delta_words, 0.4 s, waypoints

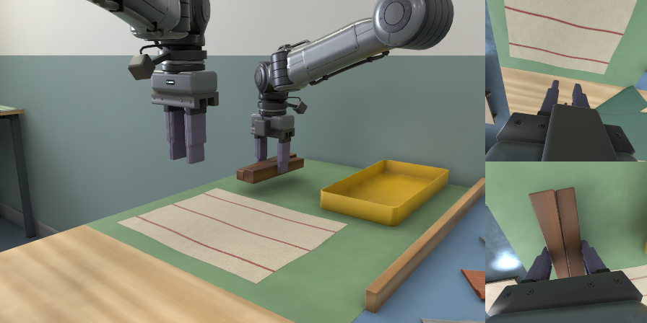R 68 266 992, 0 100 1, 72 0 -69, 55. L -87 150 637, 0 100 0, 76 0 -65, 29. Base. Camera 315, 0 25 97, 100 1 0

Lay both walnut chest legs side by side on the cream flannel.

R left 41 up 6 near 154 ccw 3 close 40 L right 55 down 39 near 68 tipaway 0
